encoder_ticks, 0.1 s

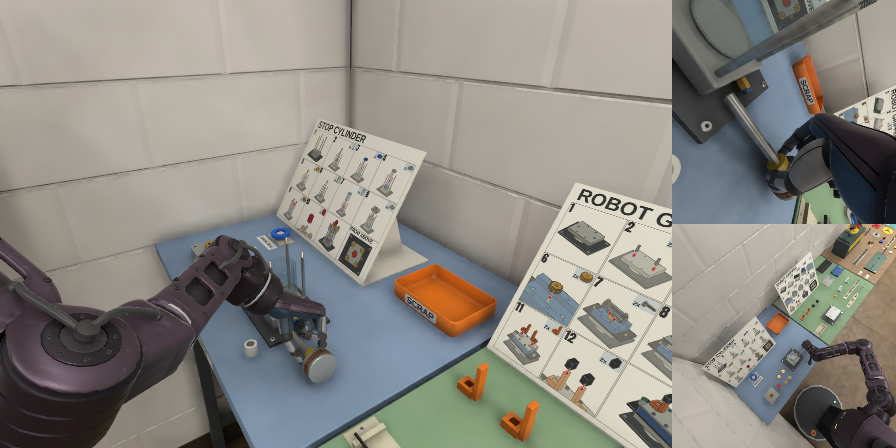R joints 44 55 -71 111 15 -78 52, 486 -270 877, 2 -42 -91, 100 3 0, 9, tips 14 24 104, 14 55 105, 6 38 53, -8 36 47, -18 35 42. Torso joints 724. Base. Camera 279 -690 1328, 47 77 -44, 85 -52 -1
2553,2676,1241,3311,2220,1165,2645,9,14,24,104,14,55,105,6,38,53,-8,36,47,-18,35,42,724,0,0,2048

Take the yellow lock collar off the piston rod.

2553,2655,1240,3316,2214,1142,2649,0,15,44,97,16,36,98,6,38,53,-8,35,48,-18,35,42,724,0,0,2048
